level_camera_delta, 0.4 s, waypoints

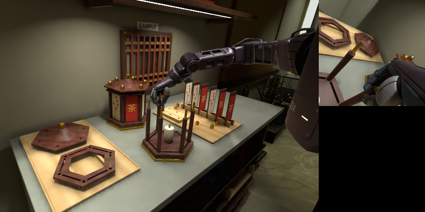R 19 280 723, -4 100 3, -100 -4 3, 7, tips 12 29 104, 20 47 105, 5 51 105, -9 36 47, -18 35 42. Base. Camera 446, 2 37 93, 100 -6 0

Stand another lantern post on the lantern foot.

R500509500500500500493t501513496i499494498m500492496r500500500l500500500 B500500500
